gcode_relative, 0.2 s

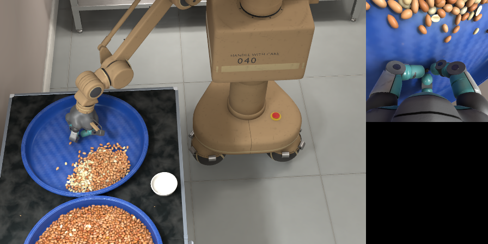R 464 -665 14, 19 -29 -94, 11 -94 31, 15, tips 0 -16 107, 16 9 112, -16 9 112. Camera 1710 -368 1691, -61 3 -80, 5 100 0

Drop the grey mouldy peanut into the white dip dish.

G91 G1 X-1.0 Y-0.4 Z-2.3 A0.0 B0.0 C0.0 S7.0
M100 (thumb) 0.0 3.4 -0.8
M100 (index) -2.3 -0.7 -0.9
M100 (middle) 3.0 -1.7 -1.6
